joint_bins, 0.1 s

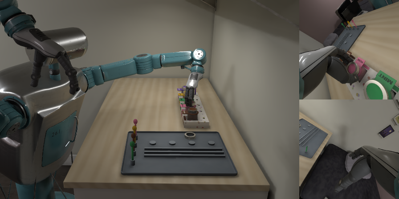R joints 170 60 -80 101 106 -114 45, 445 -314 360, 0 0 -100, 100 0 0, 96, tips 15 -12 123, 21 106 124, 4 106 125. L joints 126 46 -96 40 131 -100 -90, 645 391 84, 1 0 -100, -1 100 0, 50, tips 16 -14 124, 24 -79 125, 6 -79 125. Torso joints 59. Base. Camera 880 -840 566, -32 88 -36, 94 34 0

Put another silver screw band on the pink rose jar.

128 128 128 128 128 128 128 255 128 128 128 128 128 128 128 128 128 128 132 128 134 128 132 134 141 128 128 128 128 128 128 128 127 128 128 128 128 128
